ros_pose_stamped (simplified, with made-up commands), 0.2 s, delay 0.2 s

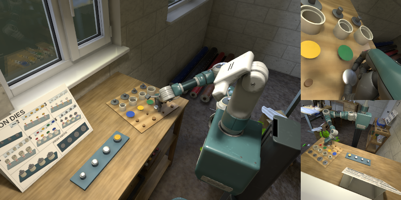R 450 -373 15, 0 0 -100, 60 -80 0, 19, tips 17 22 107, 17 70 108, 7 44 67, -10 40 59, -21 40 54. Base. Camera 118 525 889, 30 -70 -65, -90 -44 6
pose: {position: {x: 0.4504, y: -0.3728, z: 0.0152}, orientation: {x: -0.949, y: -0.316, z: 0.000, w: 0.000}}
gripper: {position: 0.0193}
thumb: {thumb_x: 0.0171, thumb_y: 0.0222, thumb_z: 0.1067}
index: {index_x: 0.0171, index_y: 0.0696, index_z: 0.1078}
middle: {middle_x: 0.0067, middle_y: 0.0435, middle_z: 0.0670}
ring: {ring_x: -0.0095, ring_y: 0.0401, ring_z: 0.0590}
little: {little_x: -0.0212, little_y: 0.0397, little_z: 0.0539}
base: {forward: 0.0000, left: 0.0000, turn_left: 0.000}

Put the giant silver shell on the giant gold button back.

pose: {position: {x: 0.4506, y: -0.3722, z: 0.0190}, orientation: {x: -0.949, y: -0.316, z: 0.000, w: 0.000}}
gripper: {position: 0.0045}
thumb: {thumb_x: 0.0170, thumb_y: 0.0282, thumb_z: 0.1046}
index: {index_x: 0.0182, index_y: 0.0621, index_z: 0.1056}
middle: {middle_x: 0.0066, middle_y: 0.0435, middle_z: 0.0645}
ring: {ring_x: -0.0096, ring_y: 0.0411, ring_z: 0.0575}
little: {little_x: -0.0211, little_y: 0.0406, little_z: 0.0523}
base: {forward: 0.0000, left: -0.0001, turn_left: 0.000}
